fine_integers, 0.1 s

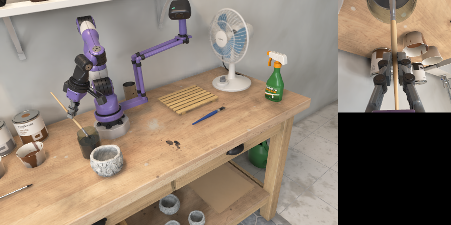R 84 -146 179, -32 -35 -88, 71 -71 2, 7. Camera 919 -218 589, -76 42 -51, 53 84 -9
8367,-14602,17896,26459,10841,-6511,716

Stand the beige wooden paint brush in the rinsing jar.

9317,-13715,15196,26189,10553,-7655,32
